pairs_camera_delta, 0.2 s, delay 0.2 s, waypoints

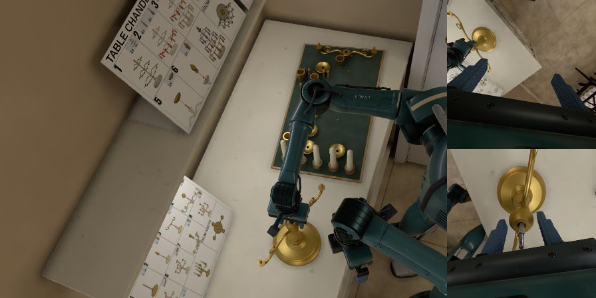R 205 221 1512, 21 48 85, -93 -17 32, 52. L 280 228 1102, 21 48 85, 22 83 -52, 110. Base. Camera 1626, -21 -48 -85

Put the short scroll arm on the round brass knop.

R: position x=+11 y=-65 z=-13 rotation rx=+0.5 ry=+2.9 rz=+5.5 | L: position x=+0 y=+0 z=+0 | base forward=-1 left=+0 turn_left=+0.0
